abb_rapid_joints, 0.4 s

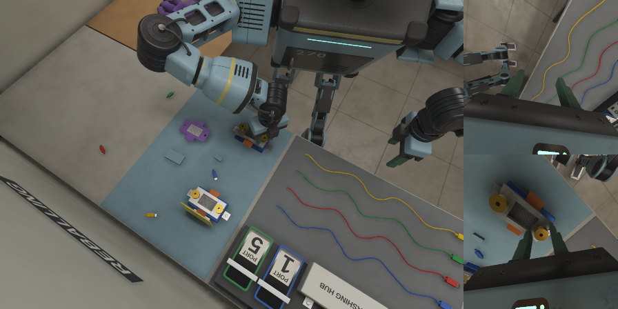R joints -43 142 61 133 87 -68 -119, 363 -150 49, 0 0 -100, -52 85 0, 35. L joints 122 53 -82 129 -83 96 -20, 397 208 151, 0 0 -100, 99 -11 0, 64. Torso joints 360. Base. Camera 778 -177 811, -40 -8 -91, -19 98 -1
T_ROB_R: MoveAbsJ [-43.0,142.3,61.3,132.7,87.4,-67.8,-119.1], vmax, fine, tool0;
T_ROB_R: g_MoveTo 35.4;
T_ROB_L: MoveAbsJ [122.5,52.6,-82.2,129.1,-83.3,96.3,-19.5], vmax, fine, tool0;
T_ROB_L: g_MoveTo 64.2;
Set_torso [360.1];
Set_base [0.0,0.0,0.0];

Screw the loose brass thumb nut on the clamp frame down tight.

T_ROB_R: MoveAbsJ [-42.2,142.7,60.4,132.7,87.6,-67.0,-156.4], vmax, fine, tool0;
T_ROB_R: g_MoveTo 13.4;
T_ROB_L: MoveAbsJ [122.4,52.6,-82.2,129.1,-83.3,96.3,-19.5], vmax, fine, tool0;
Set_base [0.1,0.0,0.0];
